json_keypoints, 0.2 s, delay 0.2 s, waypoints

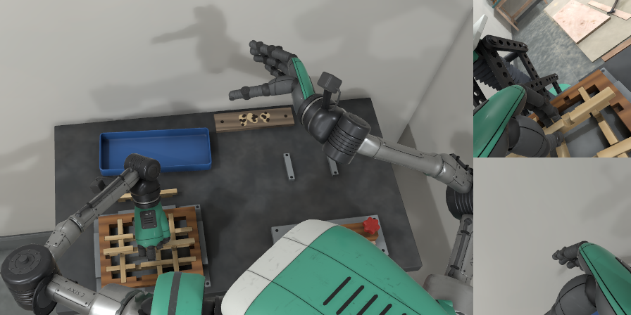R 437 125 608, 23 94 -25, 97 -25 -7, 96, tips 15 -12 123, 21 106 124, 4 106 125, -13 107 122, -28 104 102. L 309 312 73, 0 0 -100, 97 25 0, 8, tips 15 -36 124, 24 -59 125, 7 -59 126, -10 -42 56, -22 -42 51. Base. Camera -225 154 1459, 50 -2 -87, 7 -100 6
{"right": {"points": [409.6, 12.5, 638.4, 380.7, 139.9, 612.0, 492.7, 110.9, 603.9], "thumb": [15.0, -12.0, 123.1], "index": [21.1, 105.6, 124.2], "middle": [4.0, 106.3, 125.3], "ring": [-12.5, 106.7, 121.6], "little": [-28.1, 104.4, 102.2]}, "left": {"points": [308.7, 312.2, 193.1, 322.5, 315.5, 73.1, 295.6, 308.6, 73.0], "thumb": [15.0, -36.0, 124.3], "index": [24.0, -58.6, 125.3], "middle": [6.8, -58.9, 125.5], "ring": [-9.9, -42.2, 56.5], "little": [-22.0, -41.6, 51.4]}, "base": [0.0, 0.0, 0.000]}

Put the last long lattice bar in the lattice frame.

{"right": {"points": [409.4, 12.4, 638.5, 380.5, 139.8, 612.1, 492.4, 110.6, 603.6], "thumb": [14.9, -12.0, 123.1]}, "left": {"points": [307.0, 315.8, 182.8, 316.8, 318.3, 62.8, 297.2, 314.1, 62.8], "thumb": [15.8, -45.0, 121.4], "index": [23.0, -53.6, 123.6], "middle": [6.3, -54.8, 123.8], "ring": [-10.0, -42.0, 56.4], "little": [-21.5, -41.2, 51.7]}, "base": [-0.1, 0.6, 0.000]}
